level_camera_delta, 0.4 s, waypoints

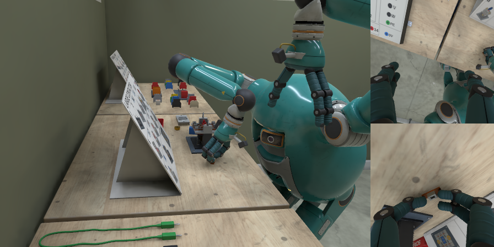R 104 434 916, -36 93 12, -64 -15 -76, 18, tips 0 -18 129, 12 17 131, -12 17 130. L 246 168 618, 0 100 0, -43 0 90, 126, tips 0 75 145, 12 -74 147, -12 -74 147. Base. Camera 443, 1 32 95, 100 -3 0

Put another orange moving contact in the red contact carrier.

R500500500500500500488t500505500i500493500m500493500 L500500500 B500500500
